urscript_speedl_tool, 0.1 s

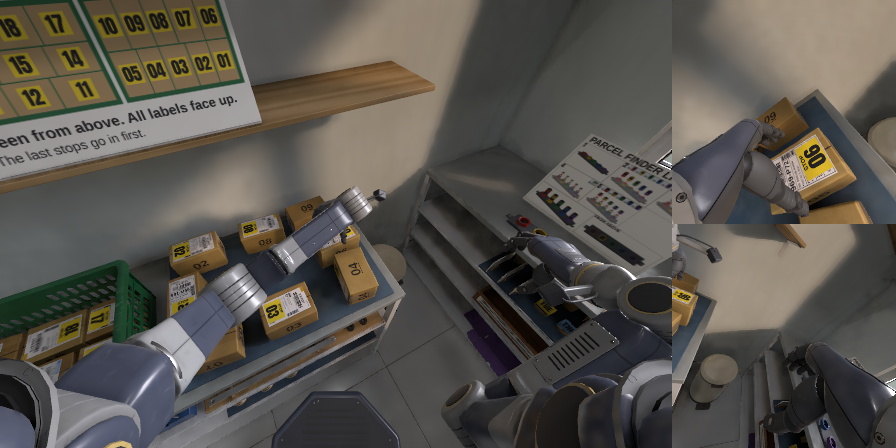R 386 470 272, 0 97 25, 0 -25 97, 76, tips 15 2 124, 21 92 125, 4 92 125, -13 93 122, -28 94 107. L -5 608 496, 0 100 0, 49 0 -87, 96, tips 15 10 124, 21 -103 125, 4 -103 125, -13 -104 122, -28 -102 104. Base. Head 0 50. Camera 749, 0 77 64, 100 0 0

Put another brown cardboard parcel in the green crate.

speedl(in_tool([0.000, 0.000, 0.000, 0.00, 0.00, 0.00]), a=5) # right
rq_move(53) # right
set_thumb([0.000, 0.000, 0.000]) # right
set_index([0.000, 0.000, 0.000]) # right
set_middle([0.000, 0.000, 0.000]) # right
set_ring([0.000, 0.000, 0.000]) # right
set_little([0.000, 0.000, 0.000]) # right
speedl(in_tool([0.001, 0.005, 0.093, 0.06, -0.02, 0.04]), a=5) # left
rq_move(0) # left
set_thumb([0.000, 0.000, 0.000]) # left
set_index([0.000, 0.000, 0.000]) # left
set_middle([0.000, 0.000, 0.000]) # left
set_ring([0.000, 0.000, 0.000]) # left
set_little([0.000, 0.000, 0.000]) # left
set_base([0.000, 0.000, 0.00])
set_head([0.00, 0.00])
